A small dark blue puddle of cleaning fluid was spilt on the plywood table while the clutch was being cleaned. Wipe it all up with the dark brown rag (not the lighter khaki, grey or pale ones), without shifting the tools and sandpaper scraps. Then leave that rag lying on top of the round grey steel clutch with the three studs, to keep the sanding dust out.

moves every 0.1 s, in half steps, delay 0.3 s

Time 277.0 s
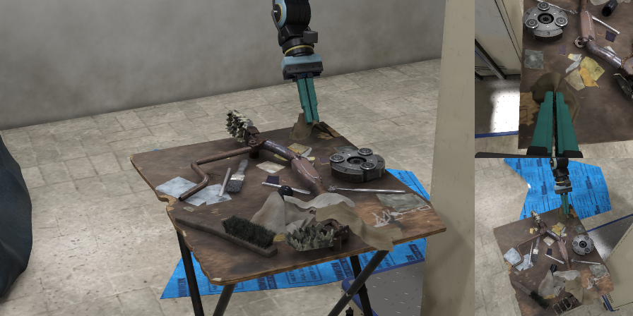C525 R533645609514577437402500479003e536511674

R497494502
R496494500
R496494500
R497494502
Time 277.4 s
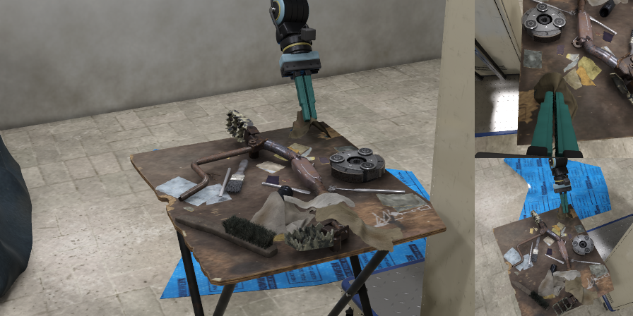C525 R532644610514577437402500479003e535509674

R497494502
R497494502
R496494500
R496494500
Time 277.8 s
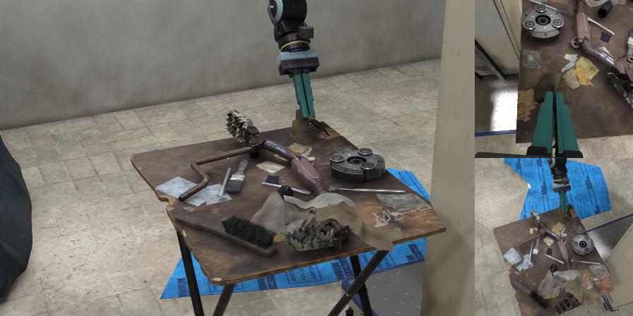C525 R531643610514577437402500479003e535508673

R498494501
R500492500
R502486499
R502476499
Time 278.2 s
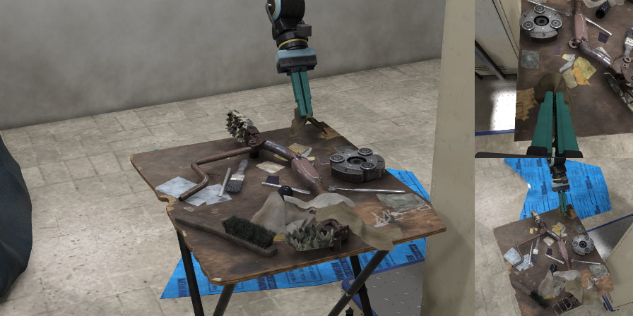C525 R530642610514577437402500479003e535507673

R503458494
R504446484
R503454470504512500500
R503472461509526499500
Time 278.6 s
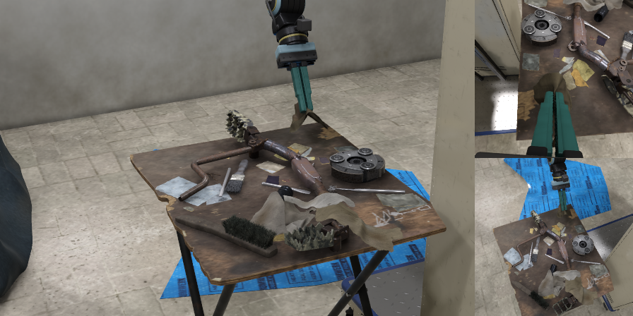C525 R530637610514577437402500479003e536502673

R507484452509532499500
R507490445511534498500
R509494441511534498500
R509496441512534500500
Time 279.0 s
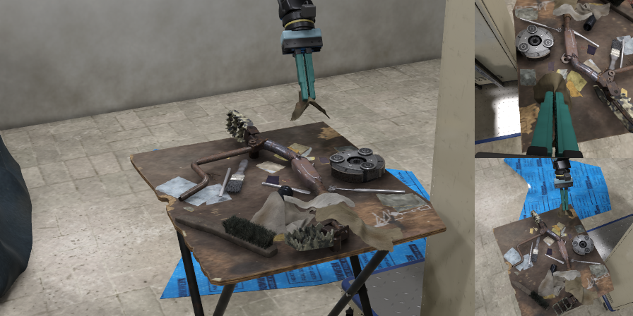C525 R531630604506579439400501491003e538496674

R509496441512534500500
R508494442512534500500
R505494450509530499500
R504494456509526499500
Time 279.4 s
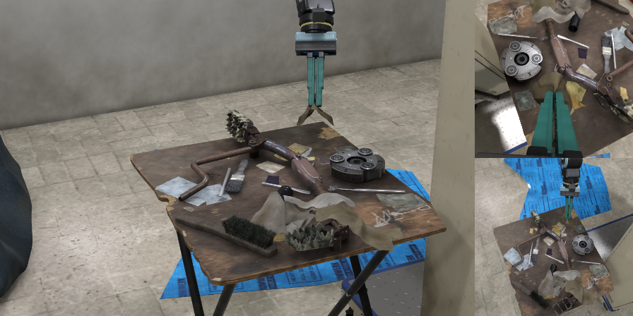C525 R533629591493584446401502516003e545508685

R504496467507518500500e500562488
R503498482504512502500e503542494
R502498492501506502500e504522500
Re498504497
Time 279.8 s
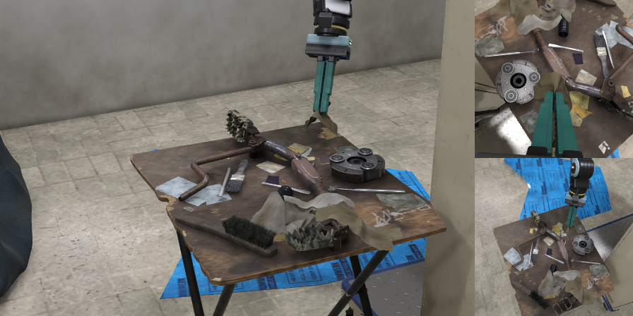C525 R534628580483588455407501536003e548527688

hold
hold
hold
R510500494
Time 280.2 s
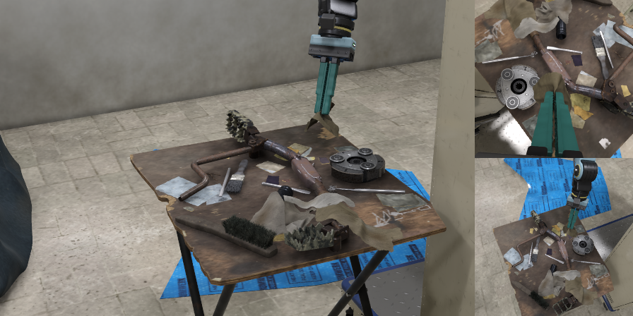C525 R534628578481588457408500540003e549533688

R521500485497498502500
R538498470494494501500e512538500
R554498459490490503500
R566504450489488504500
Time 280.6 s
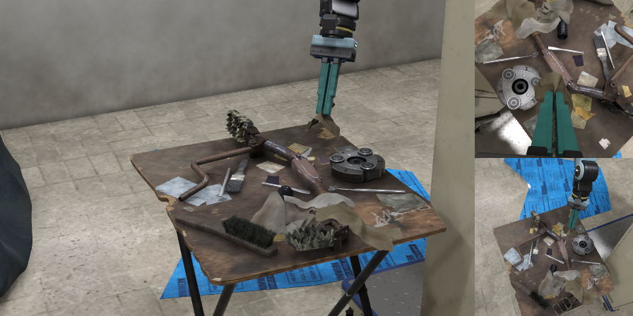C525 R536628577481588456408500540003e549533687

R566510450489490504500
R551520461490492503500e523566491
R534530475e522556494
R518538487498498501500e517542493
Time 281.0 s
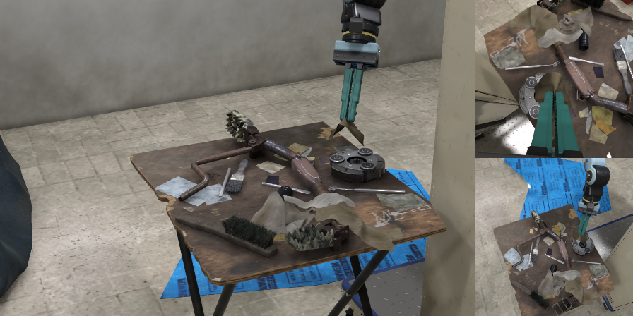C525 R547629569482584449406500533003e551543687

R510542494e512532493
R503544498e513528495
R500542500e511524496
R500534500
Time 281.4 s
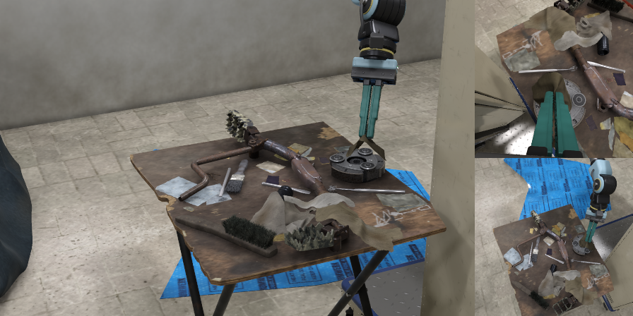C525 R554636564482582445405500530003e556556685

R501526502
R500514500
R500504500
hold
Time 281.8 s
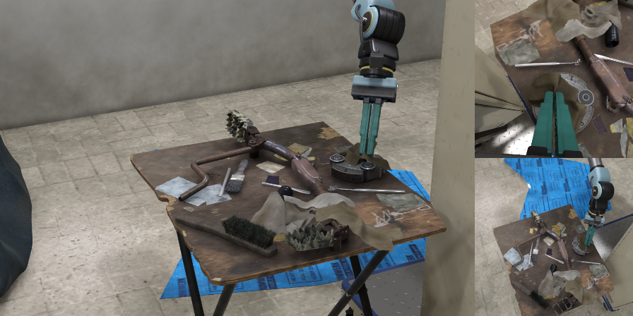C525 R554644564483582445405500530003e558561683

hold
R500498500500500500540
R500498500500500500540
R500498500500500500540
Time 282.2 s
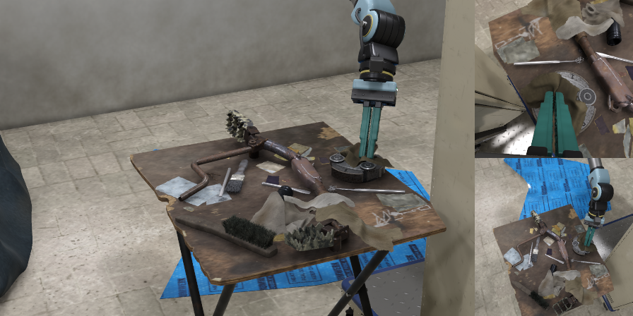C525 R554645564483582445405500530003e558562683

R502498499500500500540
R502498499500500500540
R500498500500500500540
R500498500500500500540
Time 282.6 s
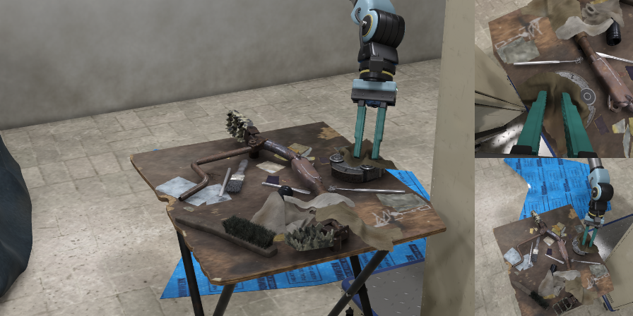C525 R554645564483582445405500530027e558562683

hold
hold
hold
hold
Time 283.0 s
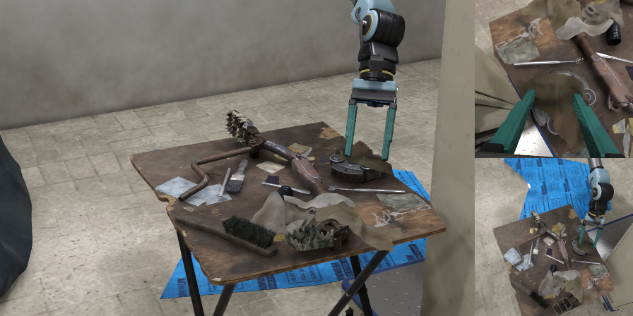C525 R554645564483582445405500530062e558562683

hold
hold
hold
R498496501
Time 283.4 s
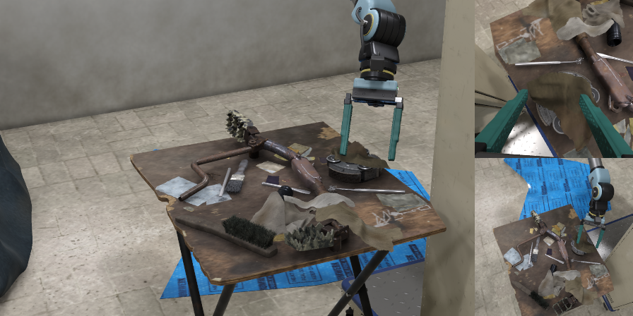C525 R554645564483582445405500530079e558562683

R498486504
R497472506
R495456512
R492442518e493452523
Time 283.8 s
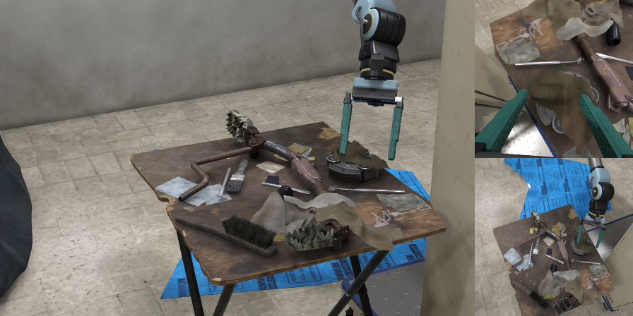C525 R554644564483582445405500530080e558561683

R491434531502500499500e494434529
R486430543e494414534
R485432549503500498500e494402534
R484438547503500498500e498404529
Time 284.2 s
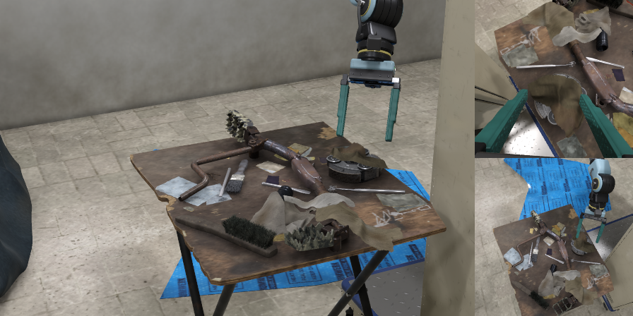C525 R553634567483582445405500530080e556554686

R488454535
R493470523502500499500
R497486511
hold
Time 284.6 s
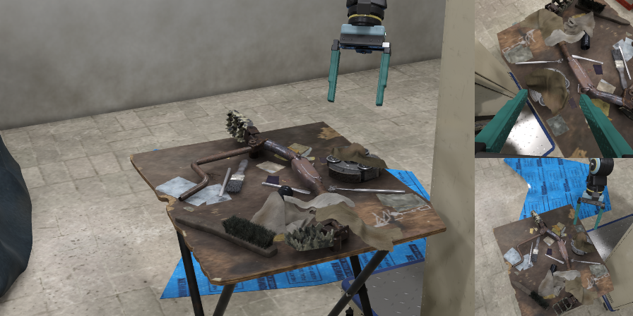C525 R549620577483583447405500530080e555535693

hold
hold
hold
hold
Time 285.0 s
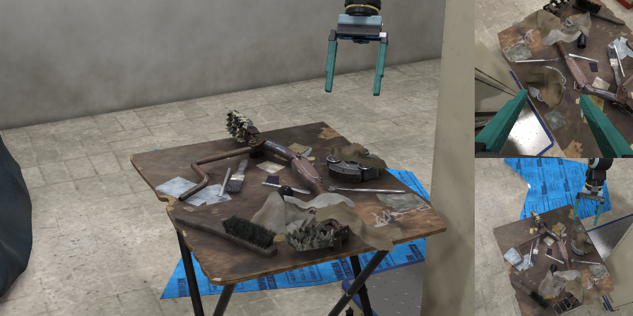C525 R549618579484584448405501530080e556528695

hold
hold
hold
hold
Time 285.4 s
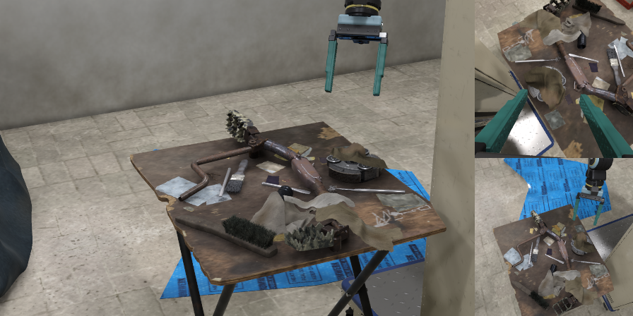C525 R549618579484584448405500530080e556528695

hold
hold
hold
hold
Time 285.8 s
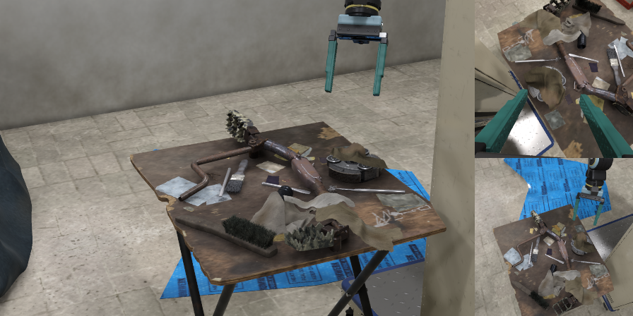C525 R549618579484584448405500530080e556528695

hold
hold
hold
hold
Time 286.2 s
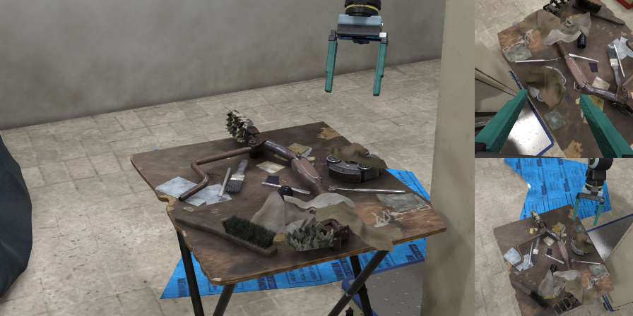C525 R549618579484584448405500530080e556528695

done
